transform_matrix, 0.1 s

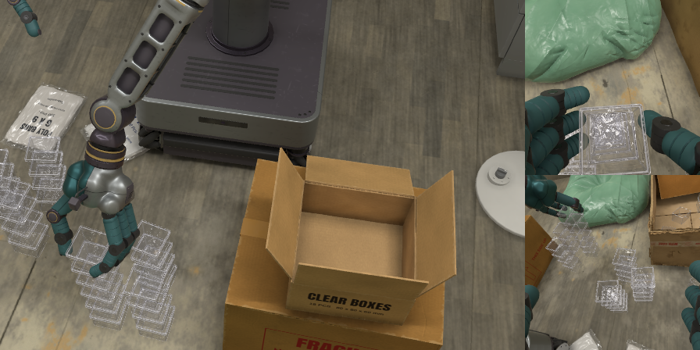R 387 -582 526, 72 31 -62, 19 -95 -25, 202, tips 0 -119 232, 37 116 235, 0 116 235, -37 116 235. L 847 -233 351, 53 -13 -84, -24 -97 1, 72, tips 0 51 232, 37 -43 234, 0 -50 235, -37 -47 234. Camera 1605 171 1826, -58 -2 -82, -13 99 6
right matrix: 0.664 0.192 0.723 0.387 -0.059 -0.950 0.307 -0.582 0.745 -0.246 -0.619 0.526; gripper: 0.202; thumb: 0.000 -0.119 0.232; index: 0.037 0.116 0.235; middle: 0.000 0.116 0.235; ring: -0.037 0.116 0.235
left matrix: 0.816 -0.235 0.529 0.847 -0.194 -0.972 -0.133 -0.233 0.545 0.006 -0.838 0.351; gripper: 0.072; thumb: 0.000 0.051 0.232; index: 0.037 -0.043 0.234; middle: 0.000 -0.050 0.235; ring: -0.037 -0.047 0.234

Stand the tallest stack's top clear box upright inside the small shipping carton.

right matrix: 0.663 0.192 0.723 0.387 -0.058 -0.950 0.306 -0.582 0.746 -0.245 -0.619 0.526
left matrix: 0.816 -0.235 0.528 0.847 -0.193 -0.972 -0.133 -0.233 0.545 0.006 -0.839 0.354; gripper: 0.057; thumb: 0.000 0.042 0.230; index: 0.037 -0.043 0.233; middle: 0.000 -0.042 0.234; ring: -0.037 -0.042 0.233
